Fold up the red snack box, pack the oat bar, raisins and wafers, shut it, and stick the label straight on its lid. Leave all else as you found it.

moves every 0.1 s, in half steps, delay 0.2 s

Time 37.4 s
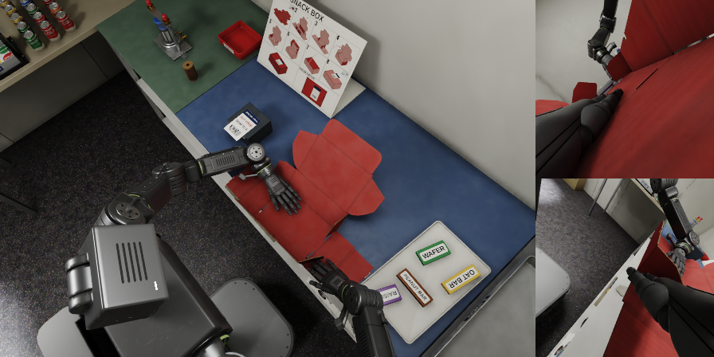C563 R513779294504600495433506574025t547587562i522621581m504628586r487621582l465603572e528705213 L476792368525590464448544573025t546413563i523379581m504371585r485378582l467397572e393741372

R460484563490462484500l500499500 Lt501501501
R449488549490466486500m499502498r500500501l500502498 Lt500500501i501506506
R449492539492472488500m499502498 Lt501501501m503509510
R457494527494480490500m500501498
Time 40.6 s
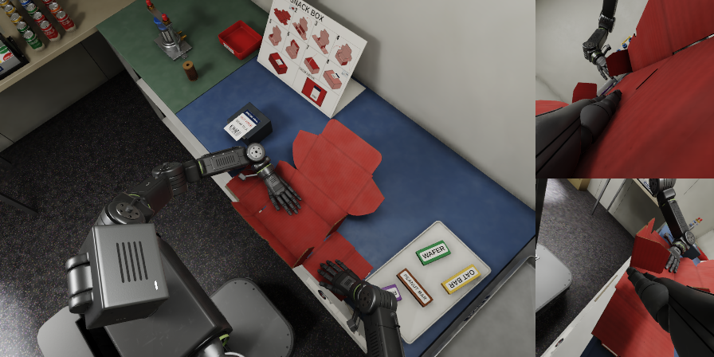C563 R520775289504600496436505577025t547587562i523620582m504629585r485621582l467603571e527702210 L476792368525590464448544573025t544413562i522379581m503371585r485378582l466396571e393741372

R484510414500548508500 Lt497500500
R476510415500548508500r500500501
R466508425494546508500 Lt499500501i501507507
R454508433488544508500 Lt501500501r503507507
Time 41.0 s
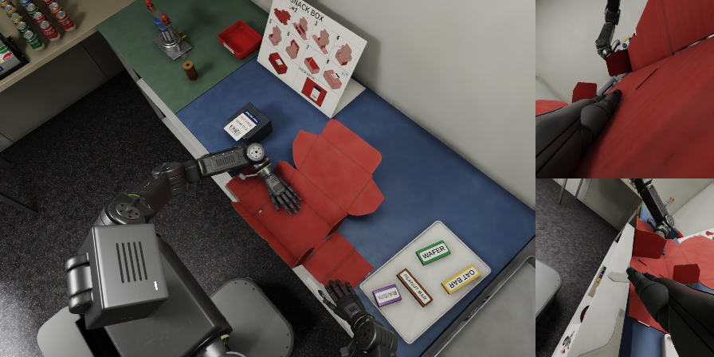C563 R519777274498600498459501591025t547587562i522620581m504629585r485621581l467603571e519698193 L476793368525590464448544573025t544412562i522379581m503371585r485378582l466395570e393741372

R440514446480542507500 Lt502501501
R429522464478540505500 Lt498500500i502507507
R424544496480536503500r500500499
R427566528488532502500 Lt499500500
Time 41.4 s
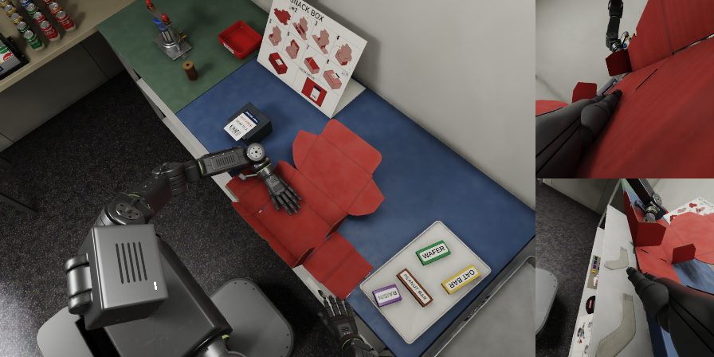C563 R511779262492599491484507598025t547587562i522620581m504629585r485621582l467603571e512693184 L476792368525590464448544573024t545412562i522379581m503371585r485378582l466395570e393741372

R442562562496522502500 Lt501500501
R461538587 Lt502501501
R477502587502506500500 Lt500500501m504511510
R488470576e529522551 Lt498500500
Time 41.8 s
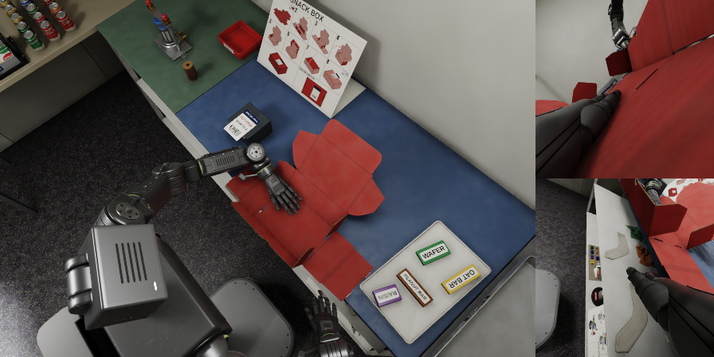C563 R500789267489598486500514599025t547587562i522620581m504629585r485621582l467603571e515699188 L476792368525590464448544573024t544412562i523379581m504371585r485378582l466395570e393741372

R497446552 Li501507507
R503430532r500500501l500499501
R517430519506492496500
R530436511514482492500l499500500 Lt501500501
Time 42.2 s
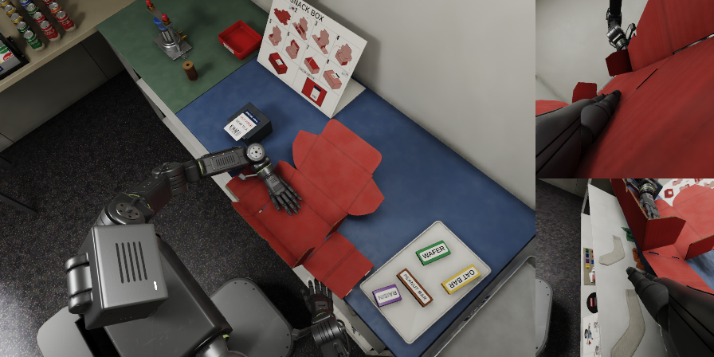C563 R498784278489598486502514599025t547587562i522620581m504629585r485621582l468602572e520704197 L476792368525590464448544573024t543412562i523379581m504371585r485378582l466395570e393741372

R538448507520470493500r500501499l498501499 Lt502501500
R542460507524464493500l499501499 Lt499500500
R542472513526462497500m497504496
R539480519526460499500m498504496 Lt500500501
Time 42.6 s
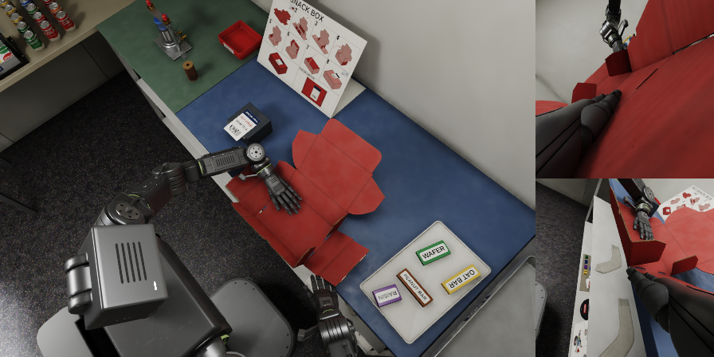C563 R503775280493599492490507599023t547587562i522620581m505626588r485622582l466603572e519700194 L476792368525590464448544573024t544412562i522379581m503371585r485378582l466395570e393741372

R537484525526460499500
R535486531526458499500
R533488547524458501500m500503496 Lt499500500
R526490567520456503500m501504496 Lm505511510
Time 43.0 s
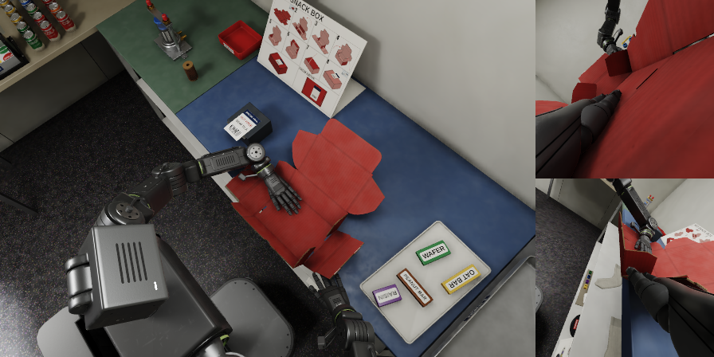C563 R509772283494600505468493594024t547587562i524620582m502627587r485622582l466603572e519697193 L476792368525590464448544573024t544412563i522380581m503371585r485378582l466395570e393741372

R516496584514462504500
R507504594508468504500i494501500m500505494 Lt499500500
R500510584504478502500i492500501m500505493e532526585 Lm505511511
R494510562502486500500i498499501m500504495 Lm505511511
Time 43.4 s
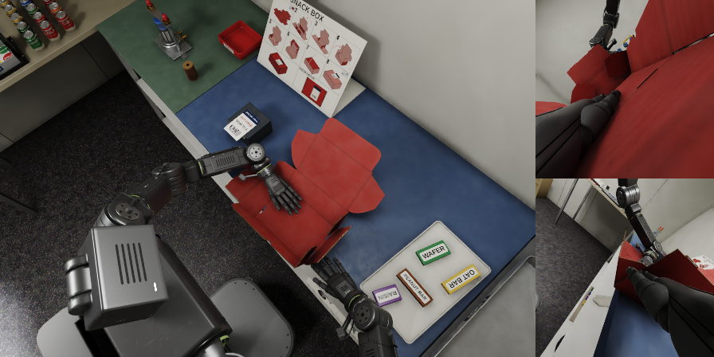C563 R514770294490599514446483583025t547587562i525621581m504628587r485622582l466603572e523701201 L477792368525590464447544573024t543412562i522380581m503371585r485378582l466395570e393741372

R493506536i500501499m499502498 Lt500500501m505511511
Ri501501498 Li502507508
Ri501501498m498500500
Lt499500500
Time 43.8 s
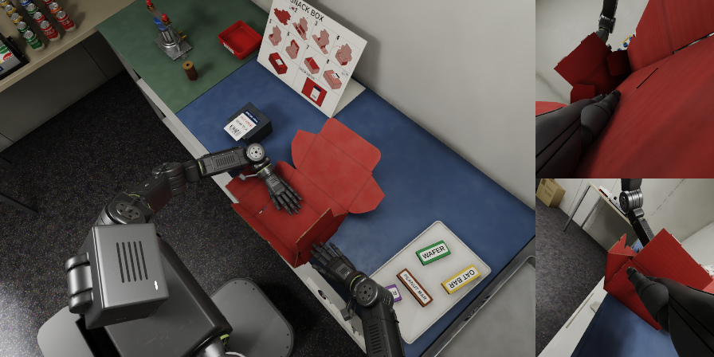C563 R513772303488598514439482577026t547587562i522621582m505631583r485622582l466603572e528705213 L477792368526590464447544573024t543412562i522379581m503371585r485378582l466395570e392741372

R498500502498500500500 Li502507507r504506507
Rm497500500 Li502506507m506511510
Li502507507
Rm497499500 Lr504506506
